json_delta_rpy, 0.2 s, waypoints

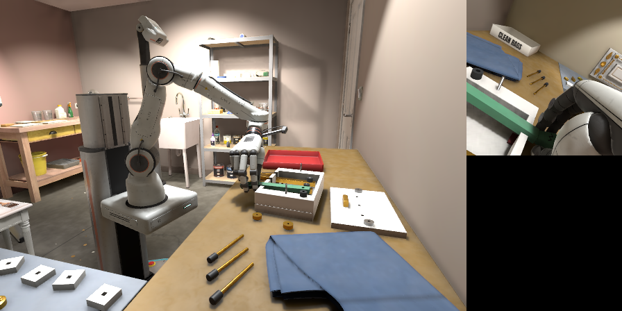R 514 110 62, 17 -24 -96, 16 -95 26, 22, tips 22 52 174, 33 88 177, 5 102 181, -14 54 146, -26 45 94. Base. Camera 931 -649 385, -54 81 -24, 84 55 -2

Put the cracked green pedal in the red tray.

{"arm": {"position": {"x": 0.2, "y": 0.5, "z": 6.3}, "rotation": {"roll": 0.1, "pitch": -0.7, "yaw": -0.1}, "grip": 0.05, "thumb": {"thumb_x": 3.9, "thumb_y": 32.0, "thumb_z": -14.6}, "index": {"index_x": -2.7, "index_y": -14.7, "index_z": -5.5}, "middle": {"middle_x": 0.1, "middle_y": -11.3, "middle_z": -3.1}, "ring": {"ring_x": -1.0, "ring_y": 3.1, "ring_z": 3.9}, "little": {"little_x": 0.2, "little_y": -0.3, "little_z": 0.4}}, "base": {"forward": -0.1, "left": 0.1, "turn_left": 0.0}}
